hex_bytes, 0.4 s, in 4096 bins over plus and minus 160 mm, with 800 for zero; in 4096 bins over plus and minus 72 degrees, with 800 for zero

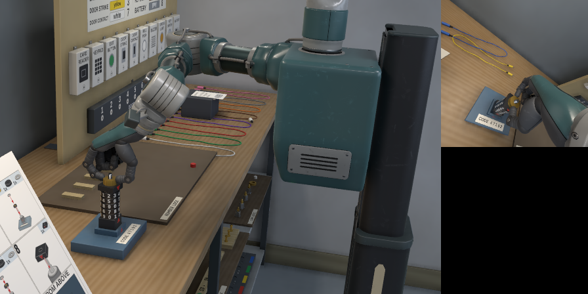R -189 478 1136, 1 100 0, -95 1 30, 12, tips 17 28 106, 18 66 107, 6 44 68, -10 40 60, -21 40 55. Base. Camera 605, 2 32 95, 100 -6 0

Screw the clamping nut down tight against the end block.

80C7FF8057FA805713FFF8008008007FF7FD80D8008077DA8018067EF7FB8107E2800800800
